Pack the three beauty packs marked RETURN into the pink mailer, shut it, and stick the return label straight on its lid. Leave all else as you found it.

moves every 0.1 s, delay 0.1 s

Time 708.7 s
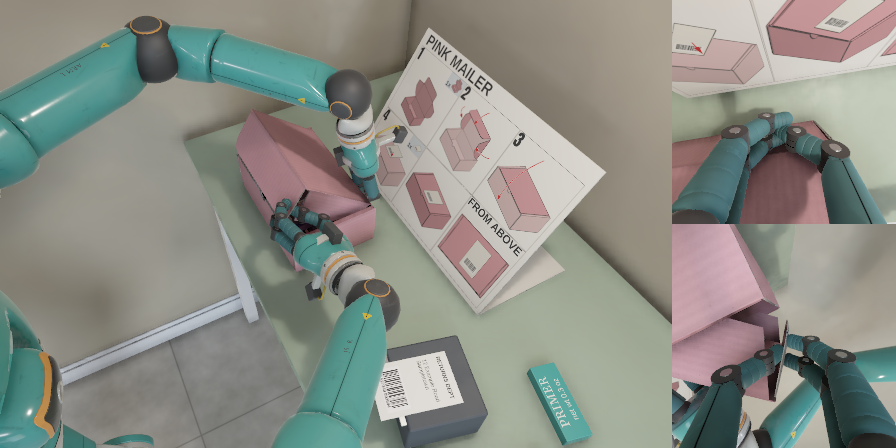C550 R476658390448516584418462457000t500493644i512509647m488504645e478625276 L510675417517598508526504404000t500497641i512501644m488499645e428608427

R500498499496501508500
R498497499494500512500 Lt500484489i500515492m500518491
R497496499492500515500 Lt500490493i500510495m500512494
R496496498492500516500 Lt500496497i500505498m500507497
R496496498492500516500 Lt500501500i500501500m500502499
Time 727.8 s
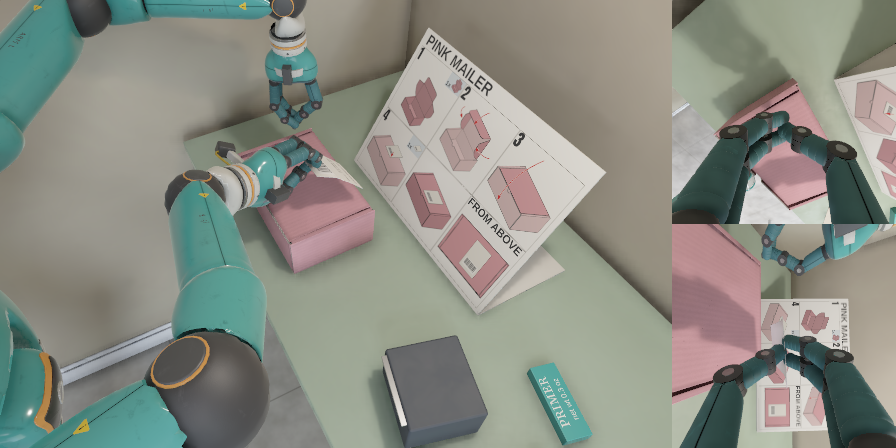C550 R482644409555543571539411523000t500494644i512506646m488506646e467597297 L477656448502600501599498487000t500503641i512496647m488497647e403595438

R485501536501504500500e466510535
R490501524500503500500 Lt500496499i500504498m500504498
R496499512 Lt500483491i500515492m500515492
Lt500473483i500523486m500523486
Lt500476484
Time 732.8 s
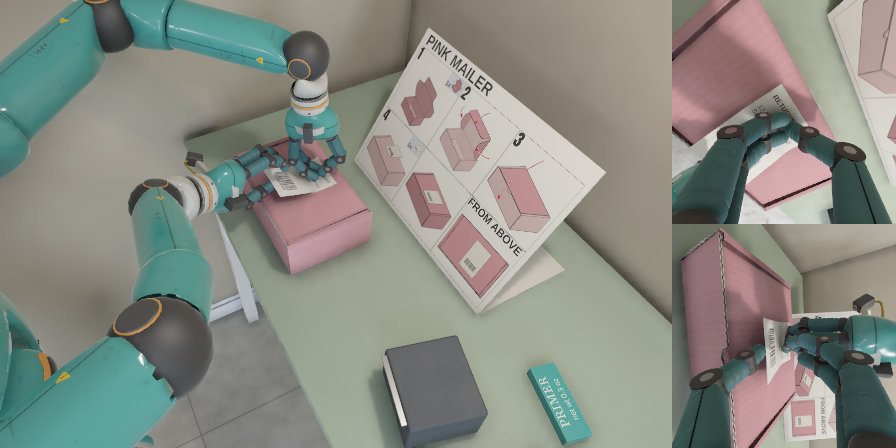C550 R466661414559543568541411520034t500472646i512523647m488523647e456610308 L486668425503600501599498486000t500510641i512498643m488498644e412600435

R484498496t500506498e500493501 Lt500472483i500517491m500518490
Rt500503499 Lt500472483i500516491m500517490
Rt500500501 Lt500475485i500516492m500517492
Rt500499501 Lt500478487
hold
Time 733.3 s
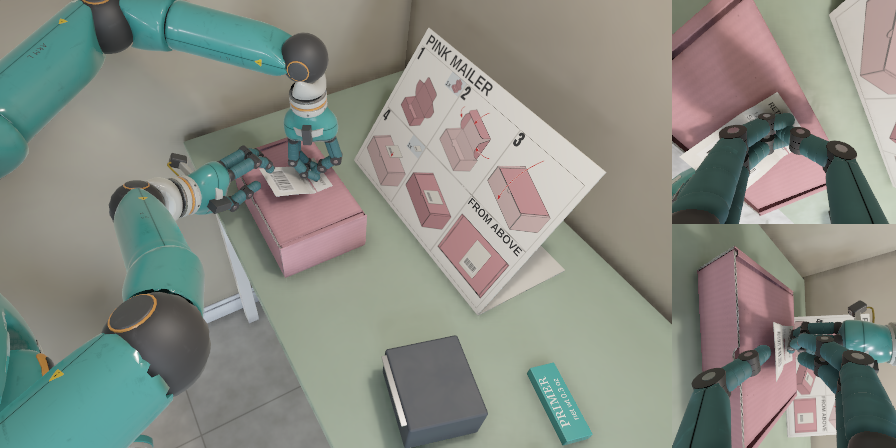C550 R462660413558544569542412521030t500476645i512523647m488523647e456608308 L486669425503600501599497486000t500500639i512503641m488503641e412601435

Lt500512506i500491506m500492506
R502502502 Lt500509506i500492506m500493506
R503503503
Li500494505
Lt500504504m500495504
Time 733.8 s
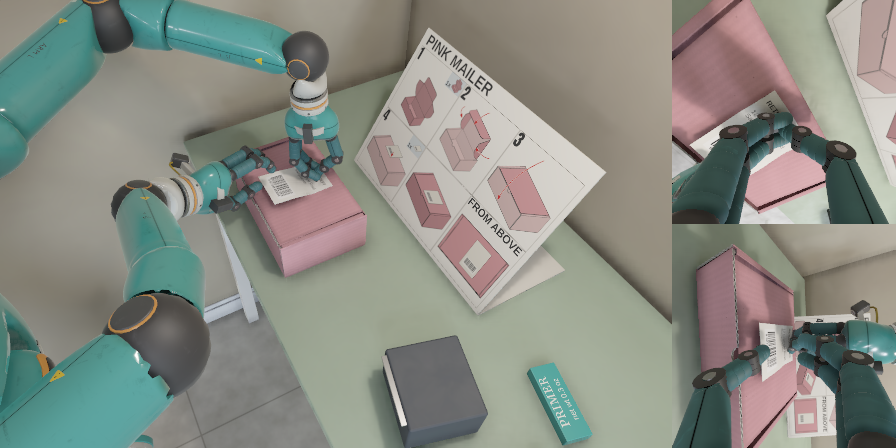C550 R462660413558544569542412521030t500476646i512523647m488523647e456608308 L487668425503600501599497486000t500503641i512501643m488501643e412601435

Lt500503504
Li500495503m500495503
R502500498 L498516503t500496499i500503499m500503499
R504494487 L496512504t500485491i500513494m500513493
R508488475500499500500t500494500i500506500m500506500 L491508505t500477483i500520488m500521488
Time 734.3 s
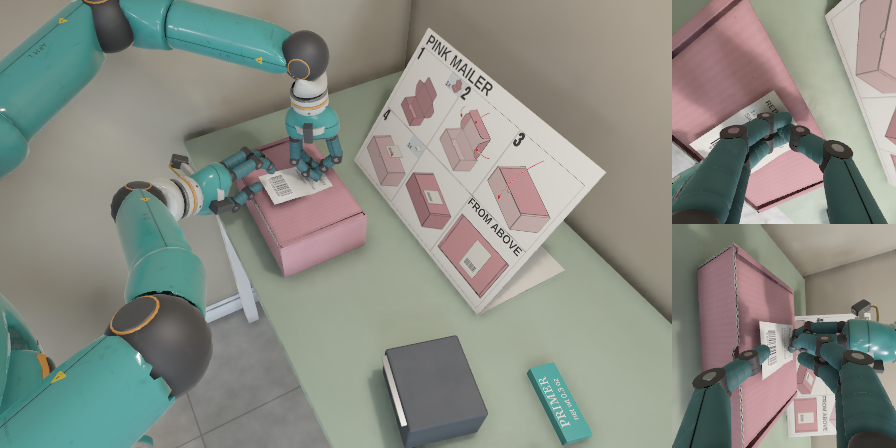C550 R463659410558544569542412521030t500476646i512523647m488523647e458607306 L487668425503600501599497486000t500501642i512501643m488501643e412600435

R515485465500495500500t500486500i500514500m500514500e533479469 L485506505i500519489
R522483460500491500500t500486500i500514500m500514500e538475457 L479505502t500478485m500518489
R528483459500488500500e539478447 L475505496
R531485459500486500500e536480440 L473505491
R531487461500485500500e529482439 L472505488
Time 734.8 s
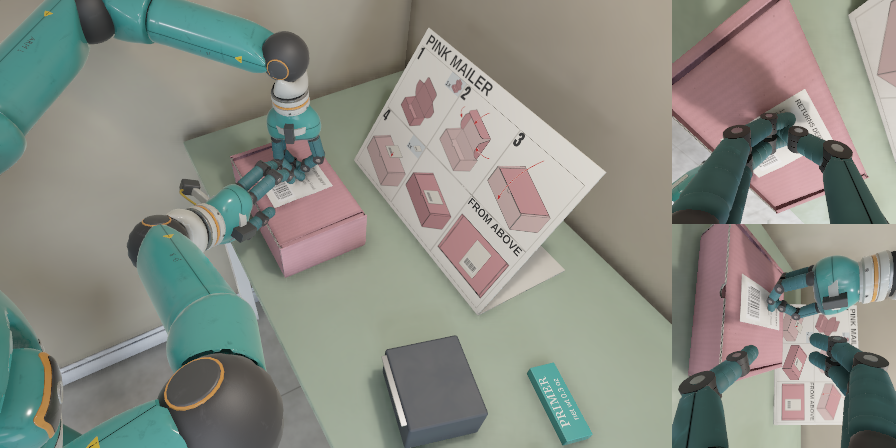C550 R474650389545543578537411528058t500462646i512537647m488537647e478595281 L476668424503600501599497486000t500499640i512504642m488504642e403597438

R529487465499486500500 L471506487
R522490473499490501500m500501500 L474505488
R515494482500493501500 L480501490
R507498492 L490492494
R502501498500499500500 L505485498
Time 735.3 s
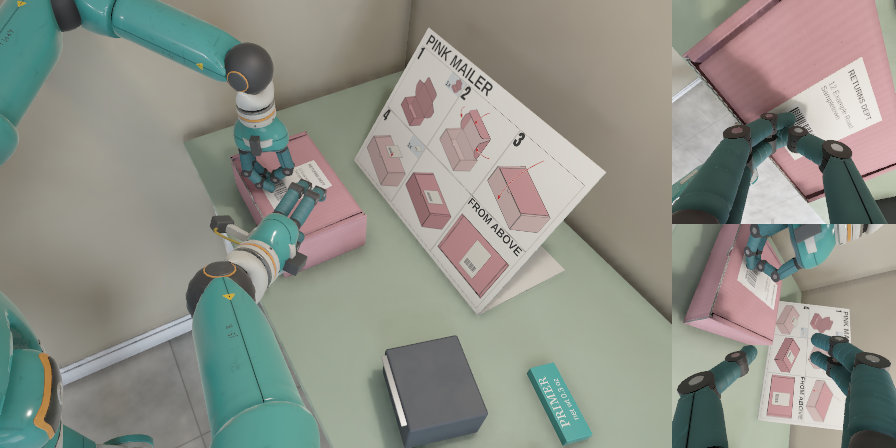C550 R484645376531544584532412534059t500461646i512538647m488538647e484590260 L465667418502600501599498486000t500499641i512504642m488504642e395593439

L522488502
R501501500 L535494505
L542497507
L539500507
L528505504
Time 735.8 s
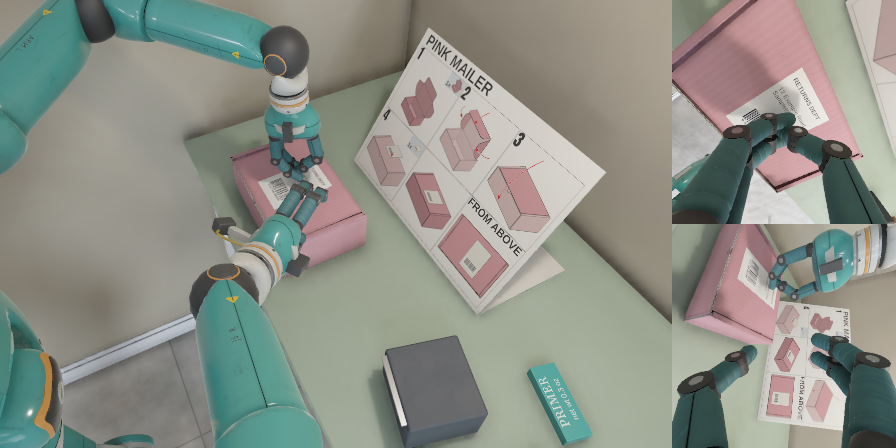C550 R484645376531544584532412534059t500461646i512538647m488538647e484590260 L483663421501600500599499486000t500499641i512504642m488504642e410599436

L515510503t500482488i500514492m500514492
L507514502t500488492i500509495m500509495
L500514499t500493496i500505498m500505498
L489509494t500499499i500500501m500501500
L480505490t500502501i500497502m500497502e484492505
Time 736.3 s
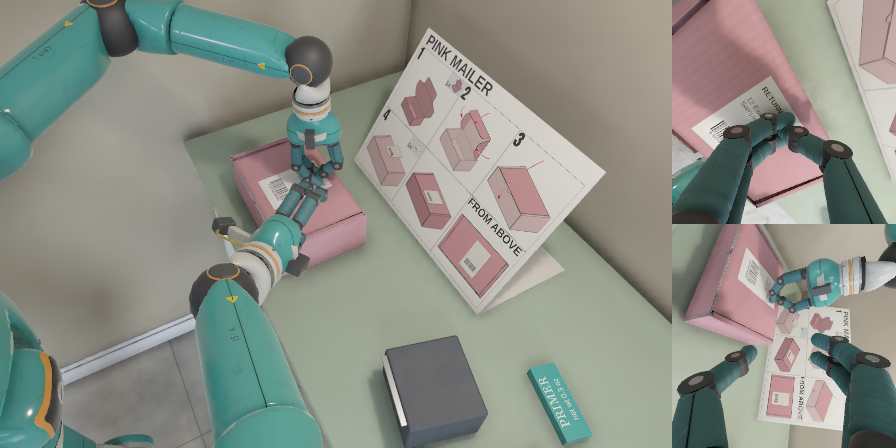C550 R484645376531544584532412534059t500461646i512538647m488538647e484590260 L486668421502600501599498486000t500501641i512503643m488503643e412601435

L475505488t500489494i500507497m500507496
L474506488t500478485i500515490m500516490
L474506488t500477484i500517489m500517489
L474505488m500517489
L477504489
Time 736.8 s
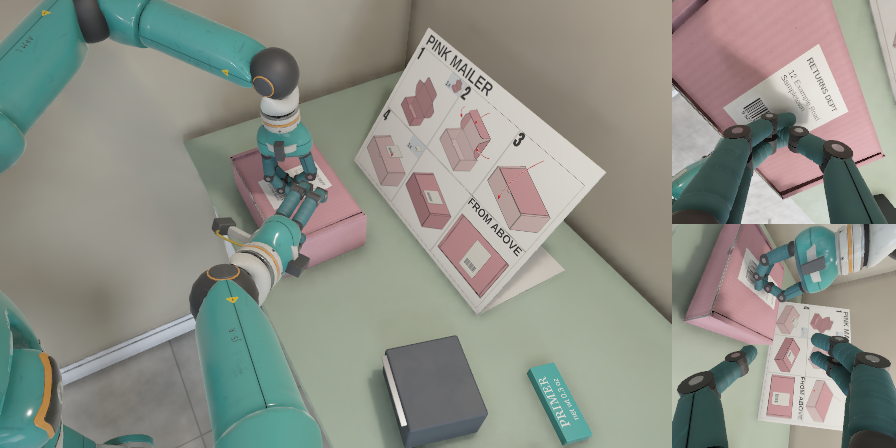C550 R484646376531544584532412534059t500461646i512538647m488538647e484590260 L473669414503600501599497486000t500500640i512504642m488504642e402597438

L482501492m500516490
L490492496
L497481501t500480487i500514491m500515491
L502475506500500500500t500494495i500501497m500501497
L506474512501500498500t500516503i500480503m500480503
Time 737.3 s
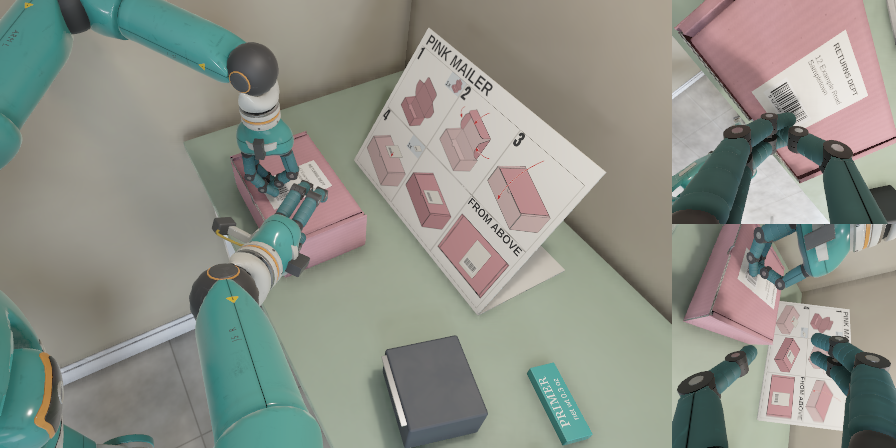C550 R484645376531544584532412534059t500461646i512538647m488538647e484590260 L469662413502600501599498486000t500500641i512503642m488503643e398593438

L512475521502500496500t500526505i500470504m500471504
L518476528503500495500t500528505
L519477529503500494500t500522504i500479503m500480503
L517479526503500495500i500491501
L513484520503500496500
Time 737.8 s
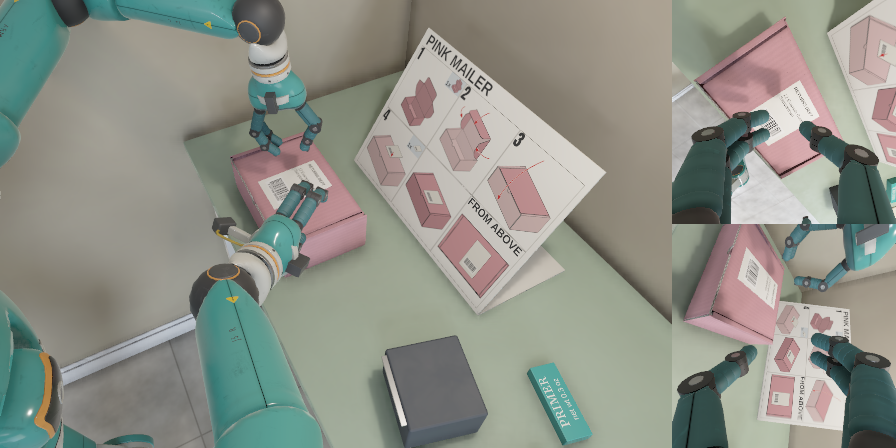C550 R484645376531544584532412534059t500461646i512538647m488538647e484590260 L477649427511599505598490486037t500528645i512473646m488474647e398591438

L510490513502500497500
L505495507
L501499502
hold
hold
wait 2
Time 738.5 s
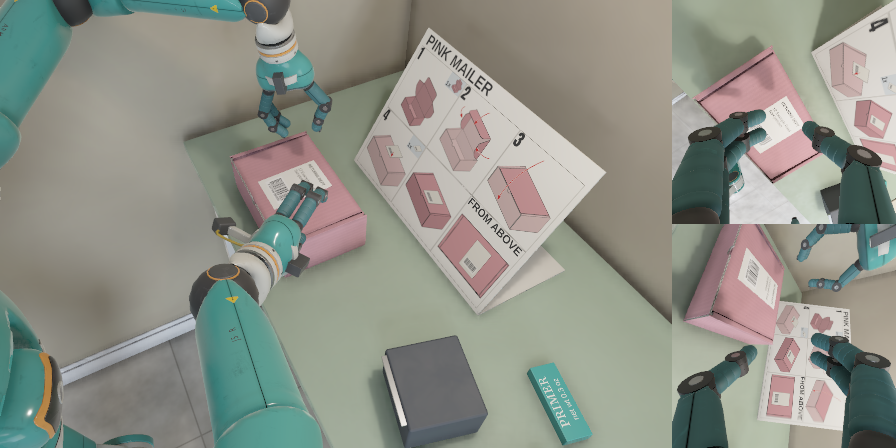C550 R484646376531544584532412534059t500461646i512538647m488538647e484590260 L480646431514599507598487486039t500529645i512472647m488473647e398591438

R499499500
R498499499
hold
hold
hold
hold
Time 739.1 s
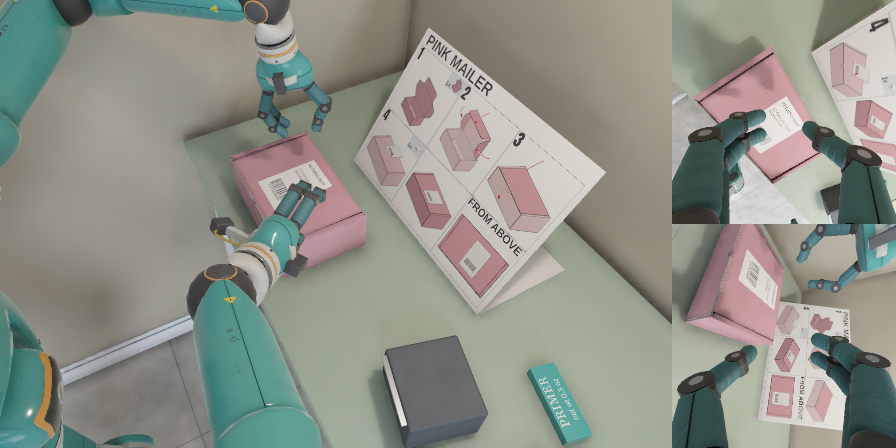C550 R484645376531544584532412534059t500461646i512538647m488538647e484590260 L480646431514599507598487486039t500529645i512472647m488473647e398591438

hold
hold
hold
hold
hold
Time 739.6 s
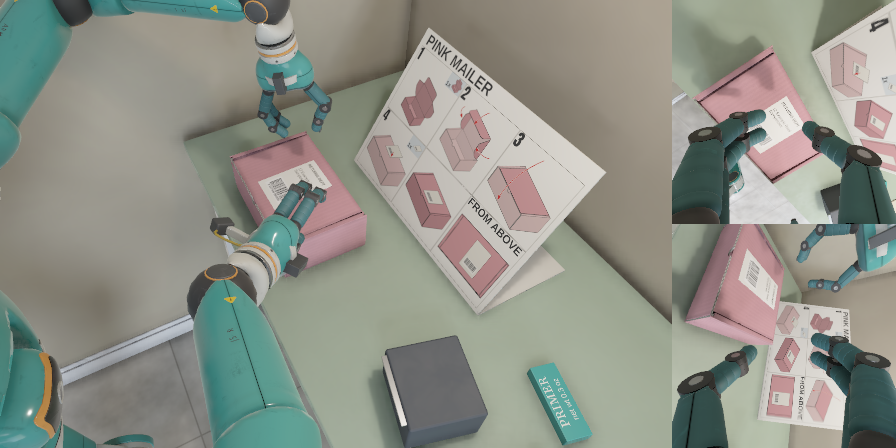C550 R484645376531544584532412534059t500461646i512538647m488538647e484590260 L480646431514599507598487486039t500529645i512472647m488473647e398591438

done
